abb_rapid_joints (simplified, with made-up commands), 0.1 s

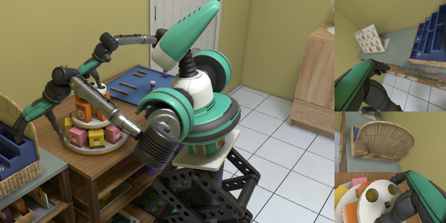R joints 113 25 -79 101 79 -75 40, 508 64 1010, -1 -2 -100, 77 63 -1, 83, tips 15 -1 125, 23 97 126, 6 97 126, -10 43 56, -22 41 51. L joints 73 123 -32 121 95 -82 44, 360 490 1088, -1 0 -100, -81 -59 1, 96, tips 15 12 123, 21 -106 124, 4 -106 125, -13 -107 122, -28 -104 102. Torso joints 166. Base. Camera -412 1175 1753, 38 -77 -52, -89 -45 2
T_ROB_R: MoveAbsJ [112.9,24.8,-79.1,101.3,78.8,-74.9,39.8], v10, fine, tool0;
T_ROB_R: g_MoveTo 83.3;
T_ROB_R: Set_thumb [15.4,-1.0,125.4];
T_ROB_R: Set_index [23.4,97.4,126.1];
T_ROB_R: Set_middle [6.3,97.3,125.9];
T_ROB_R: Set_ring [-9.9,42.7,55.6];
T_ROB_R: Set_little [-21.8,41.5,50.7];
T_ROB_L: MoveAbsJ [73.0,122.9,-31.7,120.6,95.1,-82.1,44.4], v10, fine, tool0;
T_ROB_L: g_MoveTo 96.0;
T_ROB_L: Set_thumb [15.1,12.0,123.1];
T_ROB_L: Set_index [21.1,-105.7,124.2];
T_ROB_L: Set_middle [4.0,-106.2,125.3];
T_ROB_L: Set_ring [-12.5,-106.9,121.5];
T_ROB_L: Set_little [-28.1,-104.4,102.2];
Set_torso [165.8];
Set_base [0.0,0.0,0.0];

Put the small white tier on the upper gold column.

T_ROB_R: MoveAbsJ [112.2,24.9,-79.5,102.0,77.9,-74.4,40.3], v60, fine, tool0;
T_ROB_R: g_MoveTo 68.9;
T_ROB_R: Set_thumb [15.9,16.7,126.5];
T_ROB_R: Set_index [22.6,88.2,127.5];
T_ROB_R: Set_middle [6.4,89.2,126.0];
T_ROB_R: Set_ring [-10.1,43.0,55.4];
T_ROB_R: Set_little [-21.1,40.7,51.3];
